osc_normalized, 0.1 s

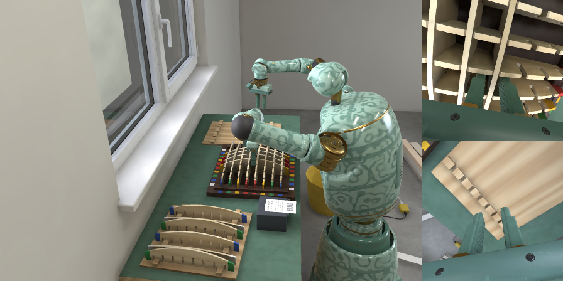R 589 -347 181, 0 0 -100, 98 -18 0, 25. L 472 74 92, -1 1 -100, -26 97 1, 20. Base. Camera -97 1543 1001, 42 -79 -45, -90 -44 -6

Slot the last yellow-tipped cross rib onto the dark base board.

[0.000, 0.000, 0.000, 0.000, 0.000, 0.000, 0.55, 0.000, 0.000, 0.000, 0.000, 0.000, 0.000, 0.50, 0.000, 0.000, 0.000]
